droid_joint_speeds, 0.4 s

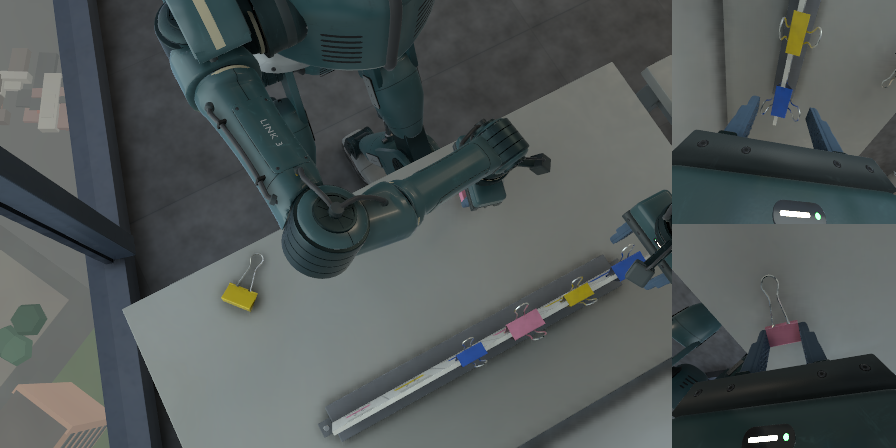R joints 98 0 -111 100 -84 67 22, 333 71 40, -3 0 -100, 97 -26 -3, 40. L joints 115 29 -119 79 -68 76 -48, 561 180 186, 10 -1 -100, -100 1 -10, 66. Torso joints 332. Base. Camera 495 -271 1003, -21 12 -97, 47 88 1

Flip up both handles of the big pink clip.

[0.05, 1.23, 0.41, 0.70, 0.10, -0.60, -0.90, 0.99, 0.20, 0.48, 0.21, 0.63, 0.35, -0.13, 0.16, 0.48, 0.002, 0.000, 0.000, 0.000]
